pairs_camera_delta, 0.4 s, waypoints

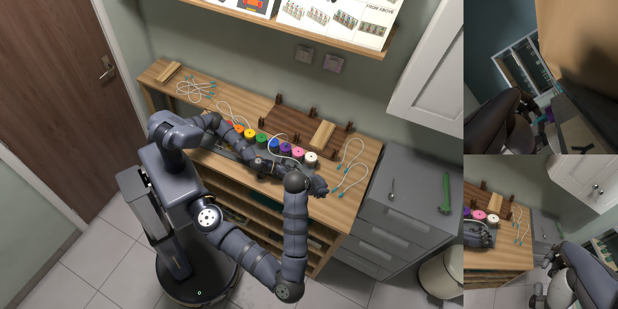R 277 140 1091, 3 58 82, 86 -43 27, 15, tips 17 26 107, 17 68 108, 6 44 74, -10 40 66, -22 39 60. L 340 82 1483, 90 -24 35, -41 -73 54, 0, tips 16 -36 105, 18 -58 108, 7 -45 63, -10 -42 56, -22 -42 50. Base. Camera 2204, -3 -58 -81

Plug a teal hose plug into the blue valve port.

R: position x=+3 y=-1 z=+1 rotation rx=-0.1 ry=-0.1 rz=+0.1 thumb thumb_x=+0 thumb_y=+0 thumb_z=+0 index index_x=+0 index_y=+0 index_z=+0 middle middle_x=+0 middle_y=+0 middle_z=+0 ring ring_x=+0 ring_y=+0 ring_z=+0 little little_x=+0 little_y=+0 little_z=-1 | L: position x=+0 y=+0 z=+0 grip=+1 thumb thumb_x=+1 thumb_y=-1 thumb_z=-1 index index_x=+1 index_y=+2 index_z=-1 middle middle_x=+0 middle_y=+0 middle_z=+0 ring ring_x=+0 ring_y=+0 ring_z=+0 little little_x=+0 little_y=+0 little_z=+0 | base forward=+0 left=+0 turn_left=+0.0
